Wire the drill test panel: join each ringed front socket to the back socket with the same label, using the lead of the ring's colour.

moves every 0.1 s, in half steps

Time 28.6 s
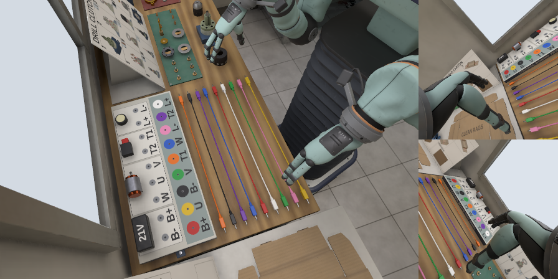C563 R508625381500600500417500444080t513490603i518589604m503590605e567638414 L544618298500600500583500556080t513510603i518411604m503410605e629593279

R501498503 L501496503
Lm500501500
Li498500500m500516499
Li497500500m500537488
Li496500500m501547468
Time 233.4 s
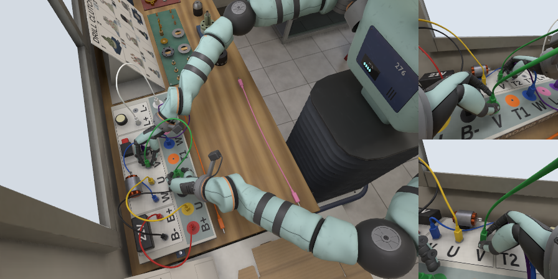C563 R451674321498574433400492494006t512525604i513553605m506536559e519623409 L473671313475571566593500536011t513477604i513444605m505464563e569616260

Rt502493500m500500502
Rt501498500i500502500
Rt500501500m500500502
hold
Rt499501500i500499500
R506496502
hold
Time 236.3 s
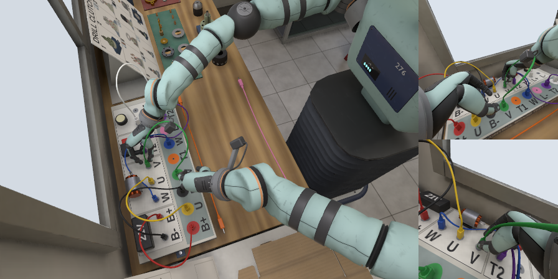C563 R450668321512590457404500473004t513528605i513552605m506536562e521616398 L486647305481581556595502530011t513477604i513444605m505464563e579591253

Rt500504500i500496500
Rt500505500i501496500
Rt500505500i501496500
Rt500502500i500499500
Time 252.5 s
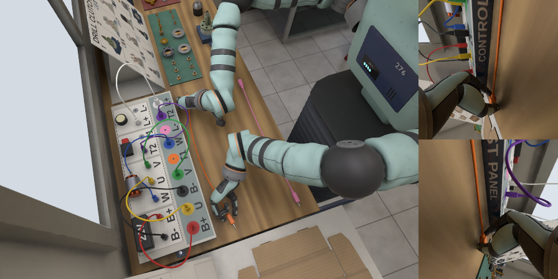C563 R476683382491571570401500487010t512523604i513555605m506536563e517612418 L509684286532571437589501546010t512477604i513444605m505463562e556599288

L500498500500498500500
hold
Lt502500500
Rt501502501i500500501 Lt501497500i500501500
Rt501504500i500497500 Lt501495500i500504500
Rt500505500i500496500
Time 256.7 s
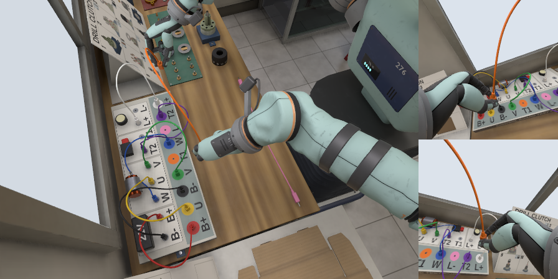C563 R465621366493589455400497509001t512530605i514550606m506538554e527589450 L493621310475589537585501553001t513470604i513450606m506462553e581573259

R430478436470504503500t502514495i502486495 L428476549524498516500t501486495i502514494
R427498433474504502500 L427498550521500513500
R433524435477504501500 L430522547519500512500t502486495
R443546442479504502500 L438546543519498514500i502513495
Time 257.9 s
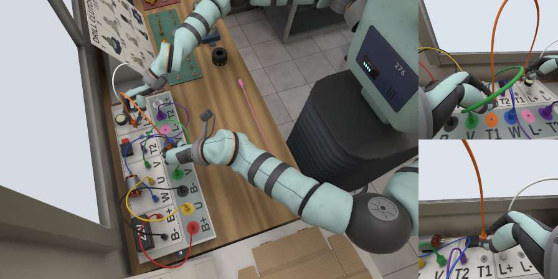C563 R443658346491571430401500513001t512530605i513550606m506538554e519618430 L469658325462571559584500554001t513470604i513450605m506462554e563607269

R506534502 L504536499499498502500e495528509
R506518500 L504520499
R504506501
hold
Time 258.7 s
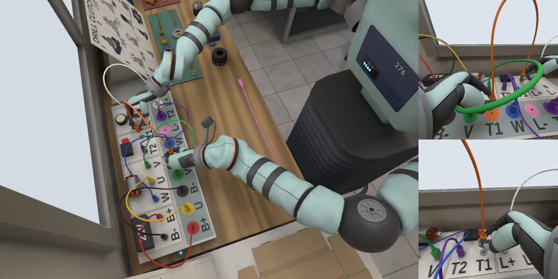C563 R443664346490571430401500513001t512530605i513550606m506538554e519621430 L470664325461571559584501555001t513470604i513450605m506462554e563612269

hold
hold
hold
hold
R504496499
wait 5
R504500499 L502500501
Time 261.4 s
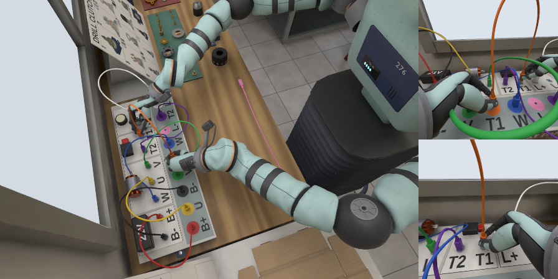C563 R443670346490572431401500513000t513531604i513550606m506538553e519625427 L469670325461572557584502555001t514469604i513450605m506462553e562616271

Lt501487495
Rt502518493i503482492 Lt501483493i503518493
R504500499t504529486i505472485m499500501 L502502501t503472486i506528485m500500501
R504504499t505536479i507466478 L504504501t504466479i508535478
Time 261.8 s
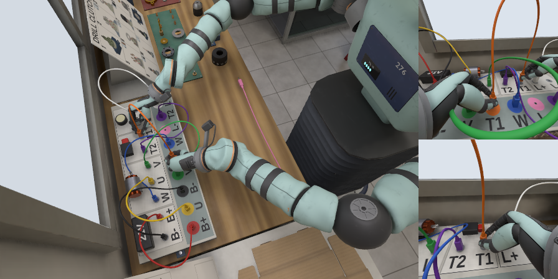C563 R443670346490572431401500513000t513531604i513549605m506538553e519625427 L469670325461572557584502555000t514469604i513450605m506462553e562616271

R504510499i508466478 L504512501t504466480m499500500
R505518497m500500499 L504520501t504466480m500500499
R505524497t506535479 L503526503
R504528499 L503530503
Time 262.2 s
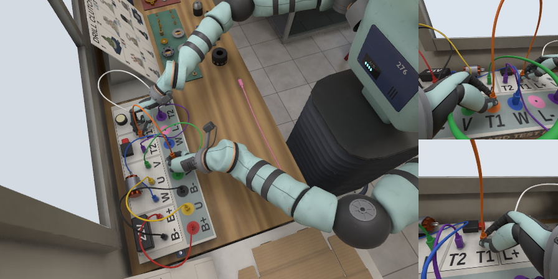C563 R444672345490571431401499514000t512532604i514549605m505538553e520627427 L470672325460572557584503555000t515468604i513450605m506462553e563618271

hold
R503518497e499500491 L499508504
R503504499e497494495 L501498503
R503498499 L501494503
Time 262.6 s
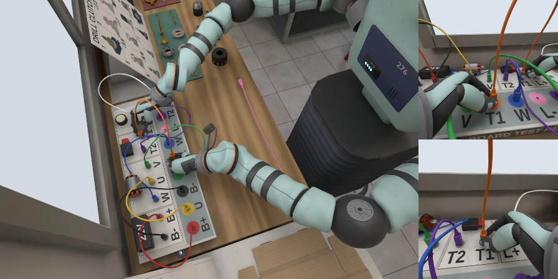C563 R443674345490572432401499514000t513533604i513550606m505537552e520626426 L470674325460572557584503555000t514468604i513450605m506462553e563619271

hold
hold
hold
hold
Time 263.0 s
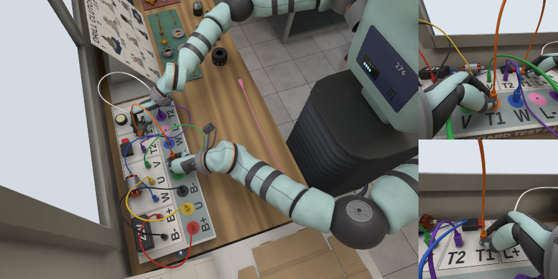C563 R443674345490572432401499514000t512533604i513550606m505537552e519626427 L470674325461572557584502555000t513468604i513450605m506462553e563619271

hold
hold
hold
hold
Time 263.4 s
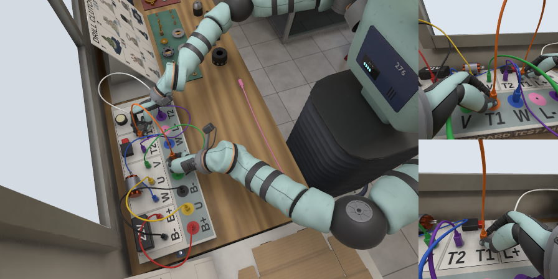C563 R443674345490572431401499514000t512533604i513550606m505537552e519626427 L470674325461572557584502555000t513468604i513450605m506462553e563619271

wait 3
Lt504469482i507533480m500500501
Lt502484492i504519491m500502503
Lt500502499i500501498m500502506
Lt500509501i500494500m499500508
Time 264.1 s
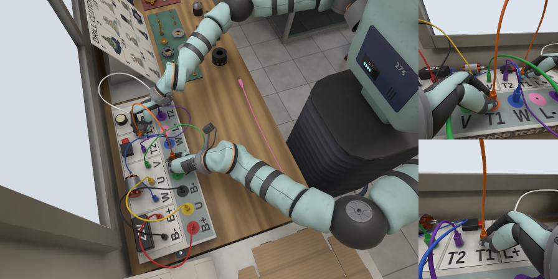C563 R443674345490572431401499514000t512533604i513550606m505537552e519626427 L470674326461572557584502555001t513470603i513449605m506464557e563619271

Lt500510501i500494500m499499506
L502496501t500509501i500495501
Lt500503500i500498500m500500502
Li499500500
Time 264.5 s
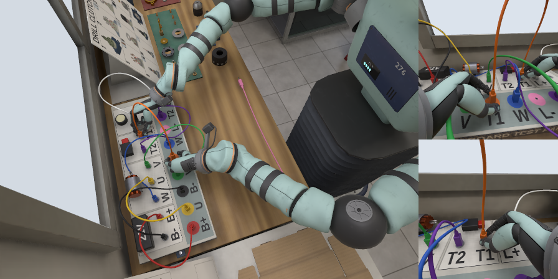C563 R443674345490572431401499514000t512533604i513550606m505537552e519626427 L470674326461572557584502555012t513478604i513443605m505463562e563619271

L502496501498500499500i500501500
L503494499497502497500e493484510
L503488499492502493500i500501500
L501480498484504491500
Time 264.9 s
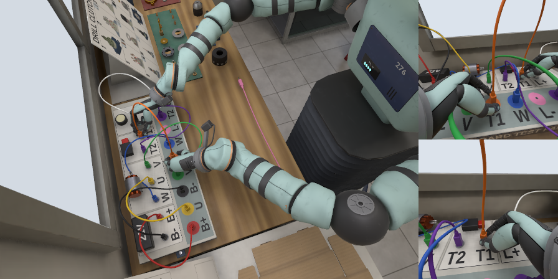C563 R443674345490572431401499514000t512533604i513550606m505537552e520626427 L470672325464577554584502553011t513478604i513444605m505464562e562615272

L501478498479506487500
L503476499476506484500
L502476501476506484500
L499482504476506484500
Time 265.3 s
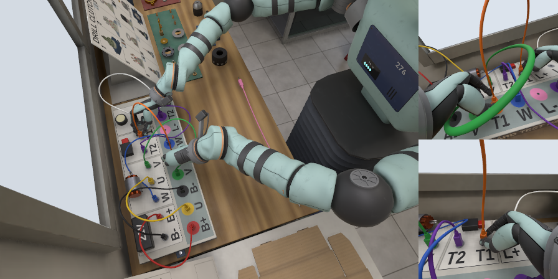C563 R443674345490572431401499514000t512533604i513550606m505537552e520626426 L470668325476588540587501549011t513478604i513444605m505464562e559604278

L499488504481504488500
L501490504488502492500
L502494501493502496500
hold
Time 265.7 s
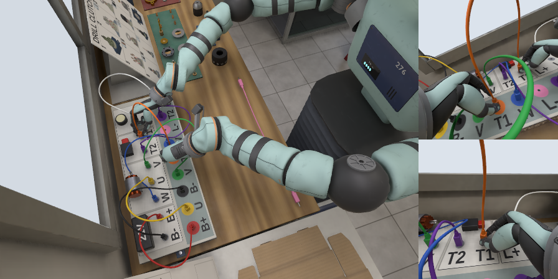C563 R443674345490572431401499514000t512533604i513550606m505537552e520626426 L470667326482593533588500547011t513478604i513444605m505464562e557601283

hold
hold
hold
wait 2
L500498500t499496500i500505500
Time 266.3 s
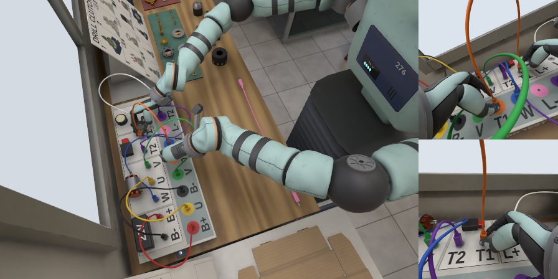C563 R443674345490572431401499514000t512533604i513550606m505537552e520626426 L470667326482593533588501547011t513478604i513444605m505464562e557601283

L497500501
L497500501t500496500i501506500
L498500499t500496500i500506500
L500498500t500496500i500506500
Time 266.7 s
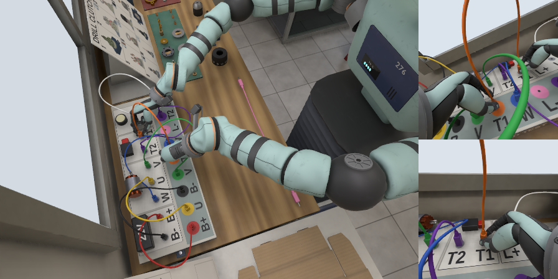C563 R443674345490572431401499514000t512533604i513550606m505537552e520626426 L468668326482593533588500547003t513473604i513450606m505464562e557602284

Lt500496500i500506500
Lt500496500i501506499
Lt501498499
Lt501491497i502510496m500500498
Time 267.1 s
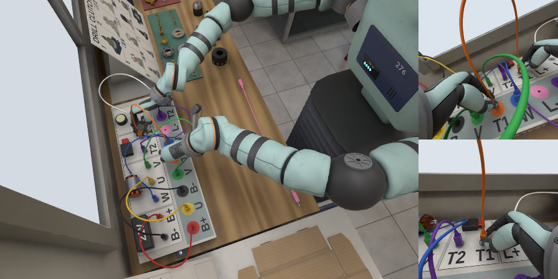C563 R443674345490572431401499514000t512533604i513550606m505537552e520626426 L468668326482593533588501547000t512471605i514455606m505464562e557602284

Lt502485494i503514493m500500497
Lt502483494i503517492
Lm500500497
Lt501493498i498505498m500500497
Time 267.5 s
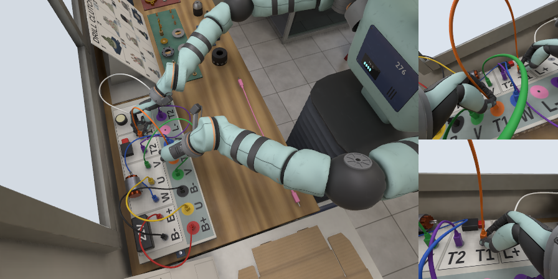C563 R443674345490572431401500514000t512533604i513550606m505537552e520626426 L468668326482593533588500547000t511466603i516462603m505464559e557602284

Lt502497500i499501500
Lt502504501i499498501m500500504
Li500499501
Li500500501
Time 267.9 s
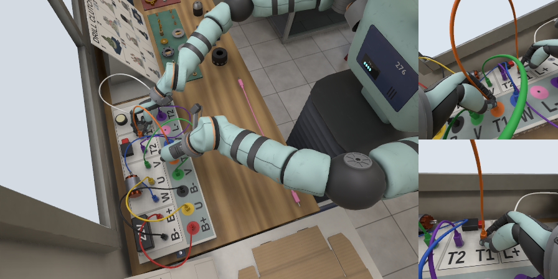C563 R443674345490572431401500514000t512533604i513550606m505537552e520626426 L468668326482593533588500547000t511470604i515460604m505464561e557602284

Li500501500
L503500499t502497500i500499500
L503506499t502489497i501507497m500500499
L503516499t503480493i503515492m500500497e494510511
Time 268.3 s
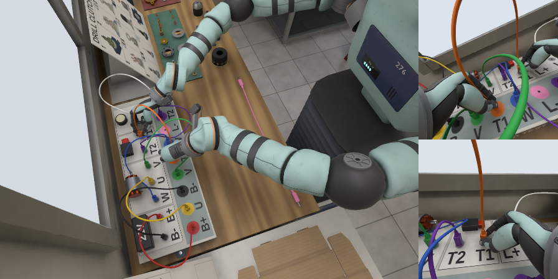C563 R443674345490572431401499514000t512533604i513550606m505537552e520626426 L468668326482592533588501547000t512471604i515463604m505463562e557603284

L502526501t503480493i503514493
L501536503t503480493m500500497
L502540501499500497500t503478492i502511494m500500497
Ri508463477 L501530496t503483495i501506497
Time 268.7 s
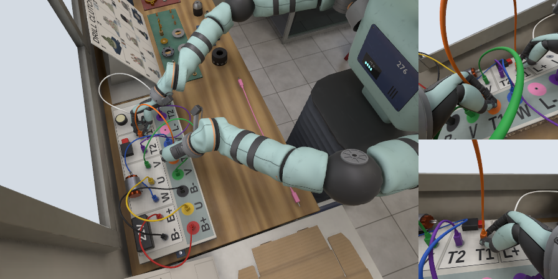C563 R443674346490572431401499513000t512533604i513551606m505537552e520626426 L468672328482593534588500547000t510469604i516468601m505463558e556605286

L501500490t504484495i501506497m500500498
L502490488t506484495i501505497m500499498
L502486488t506483494i501506496
Lt507481493i502507495
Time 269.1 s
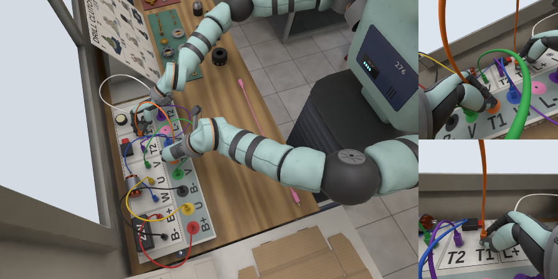C563 R443674346490572431401500514000t512533604i513550606m505537552e519626426 L468672327483593533588500547000t507467604i516470600m505462555e556604286

Lt507480492i502508495m500500499
Lt507480492i502508495
Lt507479491i502509494m500500498
Lt507478491i502510494
hold
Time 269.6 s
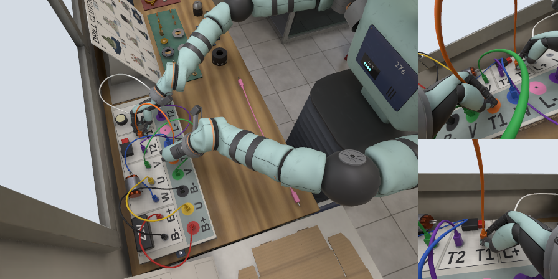C563 R443674346490572431401500514000t512533604i513550606m505537552e519626426 L469671327483593533588500547000t508466604i516471600m505462554e556604285

hold
hold
hold
Lm500500499
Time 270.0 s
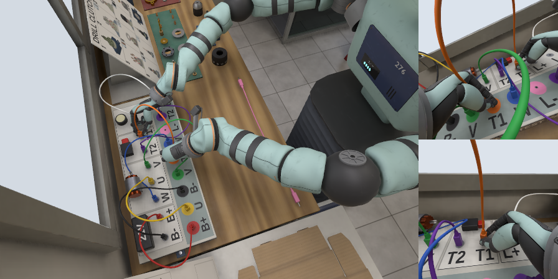C563 R443674346490572431401500514000t512533604i513550606m505537552e519626426 L469671327483593533588500547000t508466604i517472600m505462553e556604285

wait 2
Lt507479491i502508495
Lt506489496i499497501m500501503
Lt505503499i497481505m500501507
Lt505510500i496474505m500499507
Li496470506m500500506
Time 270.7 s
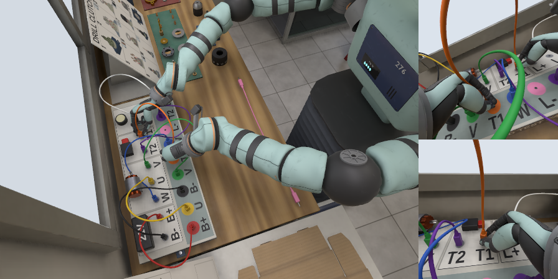C563 R443674346490572431401500514000t512533604i513551606m505537552e519626426 L469670328482593533588500547000t507468603i516469598m505463558e556604285

Li495466507m500500506
Lt503504501i496468505m500501505
Li496466505m500500501
Li495465504m500500499
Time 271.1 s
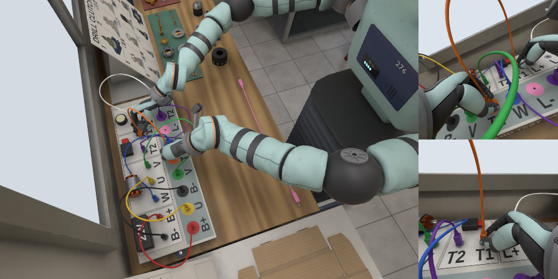C563 R443674346490572431401499513000t512533604i513551606m505537552e519626426 L469670328482593533589500547008t512477604i514448603m505463564e556603285

Li495473501
R504498499 L503494499500498500500i500506501
L504490501500496500500i502517501
L506488500499490502500i502518501
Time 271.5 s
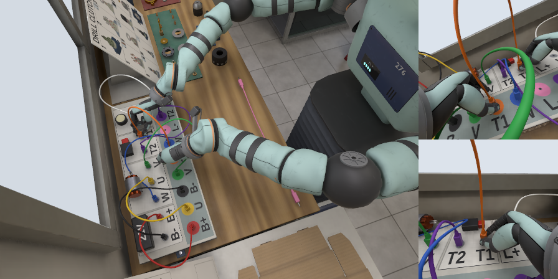C563 R443674345490572431401500514000t512533604i513551606m505537552e519626427 L468670326482593533588500548015t513477605i512434606m505463563e556603285

L509484497499484502500
L509484497500478500500
L509486499500474500500
L506490500500476500500
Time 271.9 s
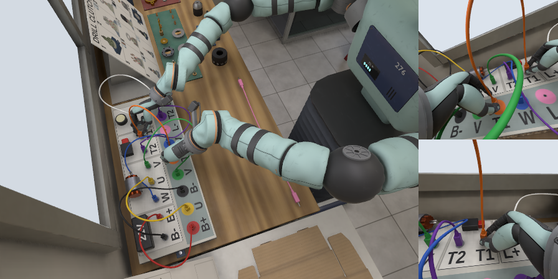C563 R443674345490572431401500514000t512533604i513551606m505537552e519626427 L469668325476593529579501562011t513477605i512444606m505463563e556600287

L504494501500484500500
L504496501500492500500
L504498499500496500500
hold
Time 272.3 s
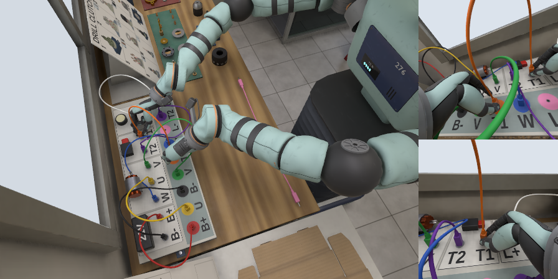C563 R443674345490572431401500513000t512533604i513551606m505537552e519626427 L470667325474593527573501568010t513477605i512444606m505463563e556600289

hold
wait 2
L500498500t500496500i501507500
L500500500
L500500500t500495500i501508499
